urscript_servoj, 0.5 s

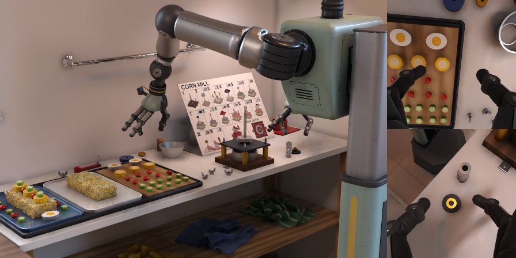R joints 97 56 -133 73 -70 49 64, 437 -412 86, -34 49 -80, 79 61 3, 61, tips 0 -41 145, 23 101 131, 0 38 147, -23 103 129. L joints 106 15 -129 75 -50 11 -122, 695 125 155, 27 -3 -96, -11 -99 0, 73, tips 0 46 145, 23 -102 129, 0 -45 146, -23 -103 129. Torso joints 756. Base. Camera -925 1640 748, 66 -71 -26, -73 -68 0
servoj([1.6951, 0.9804, -2.3153, 1.2678, -1.2138, 0.8465, 1.1141]) # right
rq_move(131) # right
set_thumb([0.000, -0.041, 0.145]) # right
set_index([0.023, 0.101, 0.131]) # right
set_middle([0.000, 0.038, 0.147]) # right
set_ring([-0.023, 0.103, 0.129]) # right
servoj([1.8582, 0.2631, -2.2514, 1.3166, -0.8806, 0.1874, -2.1341]) # left
rq_move(107) # left
set_thumb([0.000, 0.046, 0.145]) # left
set_index([0.023, -0.102, 0.129]) # left
set_middle([0.000, -0.045, 0.146]) # left
set_ring([-0.023, -0.103, 0.129]) # left
set_torso([0.756])
set_base([0.000, 0.000, 0.0000])

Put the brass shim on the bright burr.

servoj([1.5345, 0.9411, -2.2447, 1.1692, -1.1588, 0.8312, 1.0903]) # right
rq_move(165) # right
set_thumb([0.000, -0.031, 0.145]) # right
set_index([0.023, 0.102, 0.129]) # right
set_middle([0.000, 0.028, 0.146]) # right
set_ring([-0.023, 0.102, 0.130]) # right
servoj([1.8588, 0.2638, -2.2512, 1.3177, -0.8808, 0.1872, -2.1338]) # left
set_index([0.023, -0.102, 0.130]) # left
set_middle([0.000, -0.044, 0.146]) # left
